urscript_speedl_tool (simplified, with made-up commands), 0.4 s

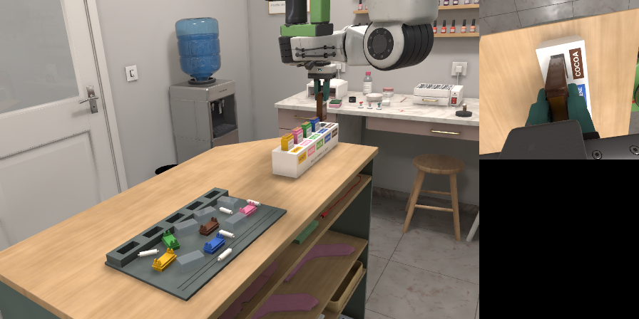R 296 333 1531, 0 100 0, 84 0 -54, 23. Base. Camera 531, -2 35 94, 100 6 0

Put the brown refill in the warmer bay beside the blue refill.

speedl(in_tool([0.000, 0.002, 0.014, 0.00, 0.00, -0.02]), a=5)
rq_move(255)
set_base([0.000, 0.000, 0.000])
